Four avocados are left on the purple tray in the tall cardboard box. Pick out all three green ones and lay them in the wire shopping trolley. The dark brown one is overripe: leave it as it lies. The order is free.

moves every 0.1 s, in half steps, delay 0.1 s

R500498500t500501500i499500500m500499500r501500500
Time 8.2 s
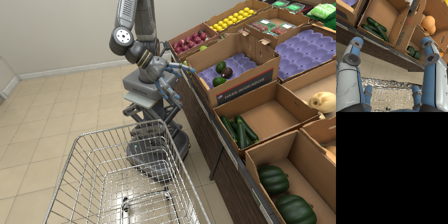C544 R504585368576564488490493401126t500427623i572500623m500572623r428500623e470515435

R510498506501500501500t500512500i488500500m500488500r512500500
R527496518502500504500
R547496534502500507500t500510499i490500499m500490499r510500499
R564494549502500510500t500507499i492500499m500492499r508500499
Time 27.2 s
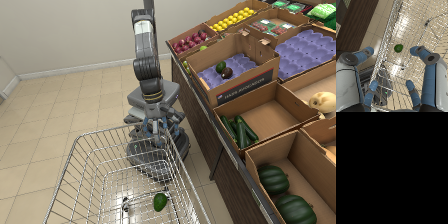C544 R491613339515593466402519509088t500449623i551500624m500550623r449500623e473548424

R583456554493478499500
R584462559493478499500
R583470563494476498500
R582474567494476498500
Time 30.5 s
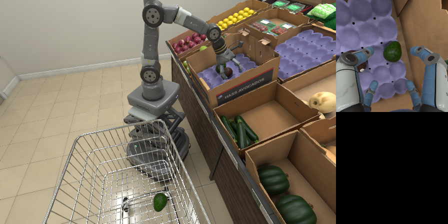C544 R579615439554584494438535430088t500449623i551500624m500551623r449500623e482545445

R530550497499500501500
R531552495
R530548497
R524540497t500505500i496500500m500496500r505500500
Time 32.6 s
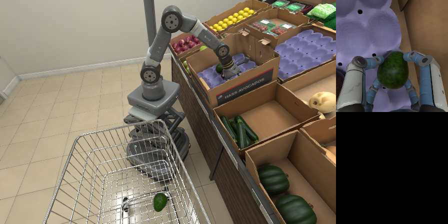C544 R591635438553584494437534430056t500472623i536500623m500541624r461500623e501551444

Rt500504498i492500498m500491498r508500498
Rt500507497i487500497m500485497r513500497
Rt500509497i486500497m500484497r514500497
Rm500485497
Rm500486497
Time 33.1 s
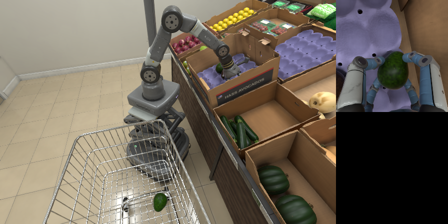C544 R591635438553584494437534430051t500474622i534500623m500538623r464500623e501551444

R497496497
hold
hold
hold
R490484499
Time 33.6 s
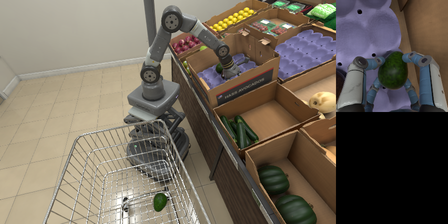C544 R591635438553584494437534430051t500474622i534500623m500538623r464500623e501551444

R480470498
R467454498497498500500
R457446497497496500500
R447438496494496500500
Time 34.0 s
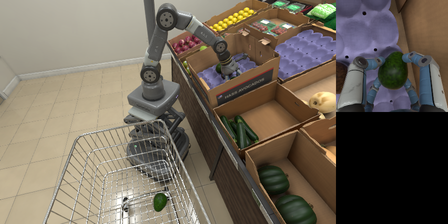C544 R586628437553584493438533429051t500474622i534500623m500538623r464500623e496549444

R440434492494496500500
R436432488494494500500
R435436483493496502500
R438444480495498503500
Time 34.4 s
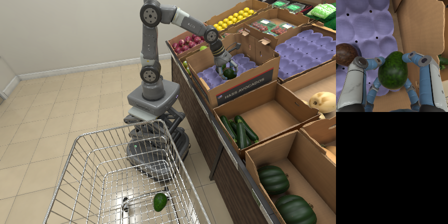C544 R574614435554584492441531425051t500474622i534500623m500538623r464500623e480545444

R446452476495500503500
R455460476495500503500
R465468477495502503500
R481482486
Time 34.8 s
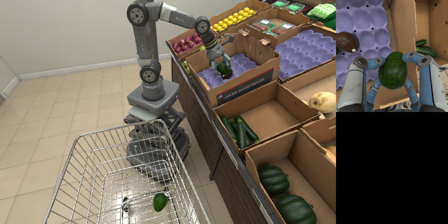C544 R563605431552585488440526424051t500474622i534500623m500538623r464500623e467545445

hold
R499498499
hold
hold
R499496499
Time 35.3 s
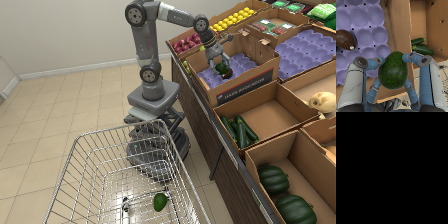C544 R562604430551585487440525424051t500474622i534500623m500538623r464500623e465545446

R492492488500502500500
R480484471499508499500
R466476451499514499500
R455470433497520500500
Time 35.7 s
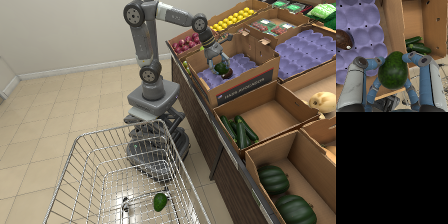C544 R559602425551585485437525427051t500474622i534500623m500538623r464500623e463545446

R446470423496524502500
R441474416497526503500
R440482414497530503500
R439490412497532503500
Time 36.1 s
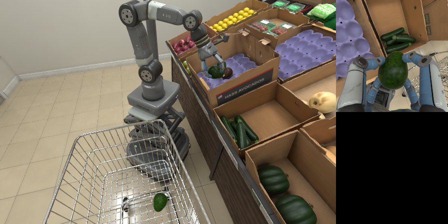C544 R547596408547585475425523439051t500474622i534500623m500538623r464500623e458546450

R438498410499532504500
R438504410499532504500
R437510412500532506500
R432512413500534506500
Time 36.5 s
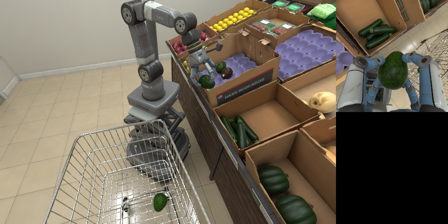C544 R534597389538586465412521458051t500474622i534500623m500538623r464500623e460546454

R428514418500534506500
R427516422503532505500
R425520425503532505500
R420524427503532505500
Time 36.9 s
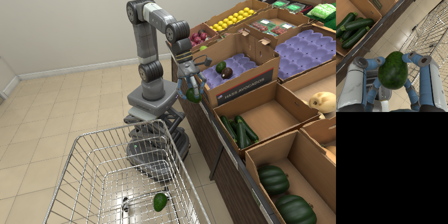C544 R519600372525588460404519480051t500474622i534500623m500538623r464500623e466545453

R418526433506530505500
R415528436507530507500
R417534440507528507500
R416540444509528505500
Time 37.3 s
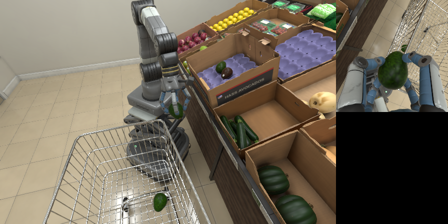C544 R501607358513591460401515503051t500474622i534500623m500538623r464500623e471545446

R416548450509526505500
R419556455509524505500
R424564459512522505500
R431574463512518505500
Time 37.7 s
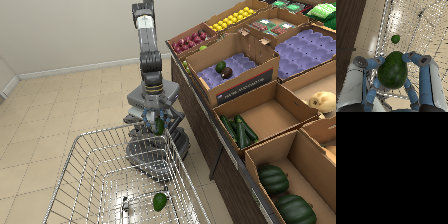C544 R483618348503594465403512522051t500474622i534500623m500538623r464500623e473545435

R441584470512514505500
R452592473512510505500
R463598475512508505500
R473602479512506505500
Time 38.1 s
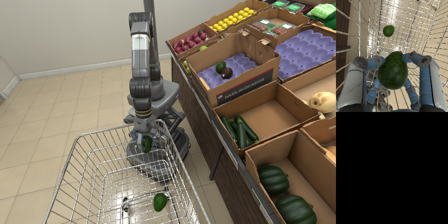C544 R471637342498597474405506532051t500474622i534500623m500538623r464500623e472549420

R480604480512502505500
R486604482512500505500
R492604482512498505500
R498604485510496504500
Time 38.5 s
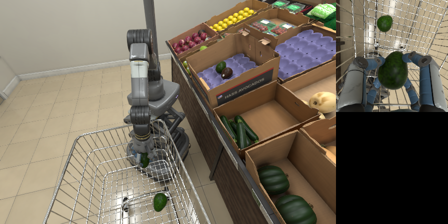C544 R467660337494598484406500533051t500474622i534500623m500538623r464500623e471559403

R500604484510494504500
R503604484512494505500
R506604484509494505500
R508602485509494505500
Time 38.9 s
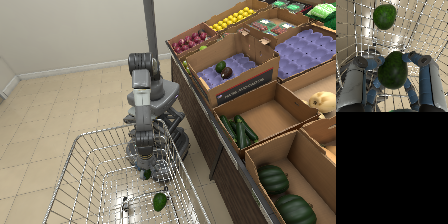C544 R467683334491599492405494529051t500474622i534500623m500538623r464500623e472575388

R506596487507494504500
R505586488506494502500
R505574491504496501500
R505560494504498501500
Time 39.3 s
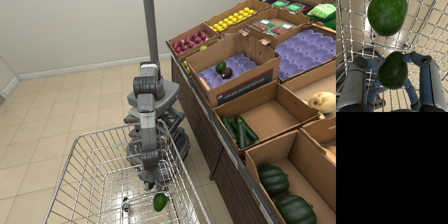C544 R469704331489599498404490525051t500474622i534500623m500538623r464500623e473593379

R503546497501498501500
R500532500
R500518500t500504499i493500499m500493499r506500499
R500508500t500500499i499500500m500499500r501500500
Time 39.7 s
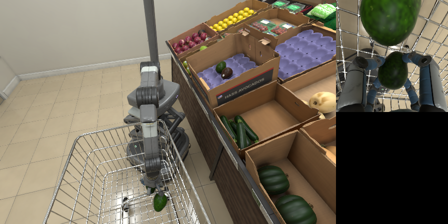C544 R469714331488599499404489524051t500474622i534500623m500538623r464500623e474604376

Rt500498500i502500500m500502500r498500500
Rt500496500i504500500m500504500r496500500
Rt500485501i510500500m500510500r490500500
Rt500479501i518500500m500517500r483500500
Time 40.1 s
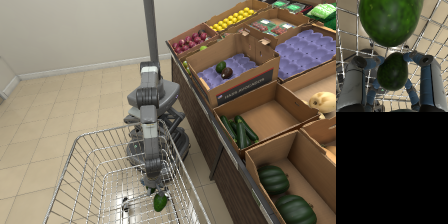C544 R469714331488599499403489524058t500470622i537500623m500542623r460500623e474605376

Rt500484500i512500500m500510500r486500500
Ri505500500m500501500r496500500
Ri499500500m500495500r503500500
hold
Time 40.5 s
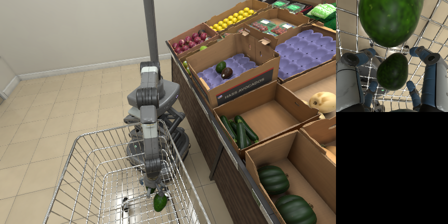C544 R469714331488599499403489524087t500452623i550500623m500552623r448500623e474606376

Rr503500500
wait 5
R500498503
hold
hold
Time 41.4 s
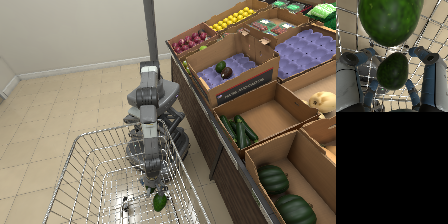C544 R469714331488599499403489524083t500452623i549500623m500549623r451500623e474605376

R500498500
hold
R499488501
R500468503
R499442504499502499500
R496418504497504497500
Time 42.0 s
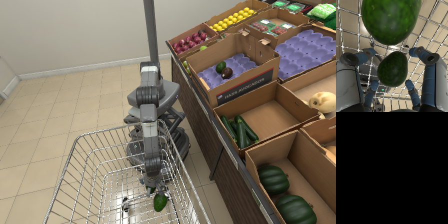C544 R470712331488599499403489524083t500452623i549500623m500549623r451500623e474603377

R492400506497504495500
R491390508497506495500
R489384509497508495500t500489500i510500500m500510500r490500500
R491380510495508493500
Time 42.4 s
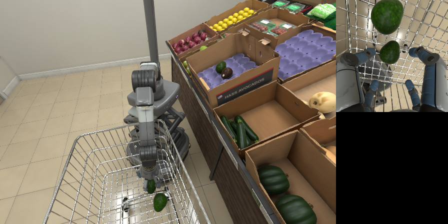C544 R468692332491600496404492527083t500452623i549500623m500549623r451500623e472585382

R491380510493508493500t500492500
R492382512494508495500
R495382512495506493500
R499382513494506492500
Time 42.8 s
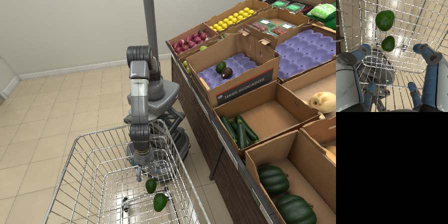C544 R467666334495600492406498533103t500442623i558500623m500558624r442500623e470568393

R508382515493504493500
R517384517493502493500
R528388517493500493500
R541392520491498495500
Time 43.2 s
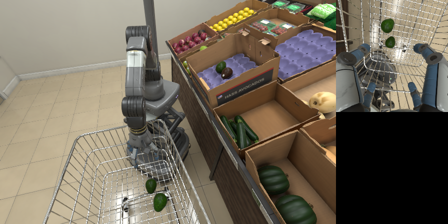C544 R469641336500599486407505536103t500442623i558500623m500558623r442500623e470556407

R557400523491494495500
R570412530491490495500
R581426535488486495500
R590438540488482495500
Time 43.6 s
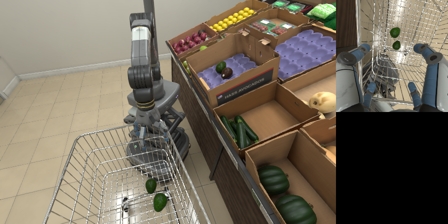C544 R480619341504598479406511531104t500442623i558500623m500558623r442500623e473549420

R593448545490480496500
R595458549493478496500
R597468556493478496500
R596476561491476495500
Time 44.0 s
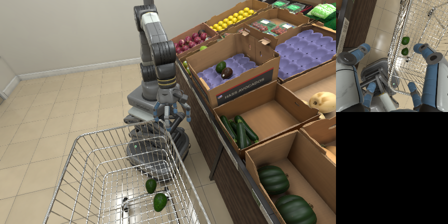C544 R501608351510595472403515516104t500442623i558500623m500558623r442500623e475546432

R592482568493476493500
R589486571494476495500
R587490574494474495500
R583492579495472493500
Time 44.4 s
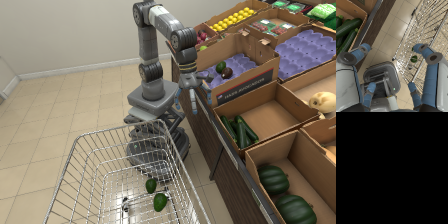C544 R522603365518593469402518498104t500442623i558500623m500558623r442500623e474545440

R579494586495472493500
R573496589497474495500
R569498591497474495500
R565500595498472493500
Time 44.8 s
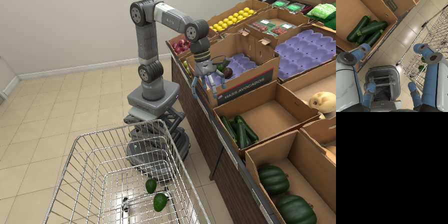C544 R539602383527591469405521478104t500442623i558500623m500558623r442500623e471545445

R561500600500472494500
R557502601500472494500
R552504602500472494500
R546506605501470496500
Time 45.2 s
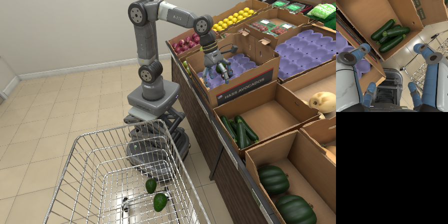C544 R553602405536589474412524459104t500442623i558500623m500558623r442500623e469545446

R541506608501470496500
R535508611501472496500
R529508612501472496500
R527510612503472497500
